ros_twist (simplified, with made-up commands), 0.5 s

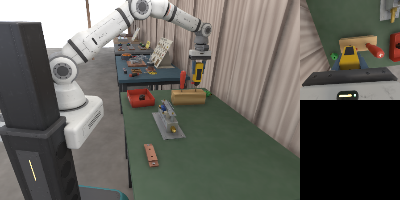R 421 -588 1038, -1 0 -100, -25 97 0, 42. Base. Camera -617 -439 1310, 91 11 -41, 12 -99 2

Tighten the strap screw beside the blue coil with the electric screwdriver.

twist: {linear: {x: -0.046, y: 0.035, z: 0.165}, angular: {x: 0.01, y: 0.01, z: 0.32}}
gripper: {position: 0.032}
cmd_vel: {linear: {x: 0.000, y: 0.000}, angular: {z: 0.000}}
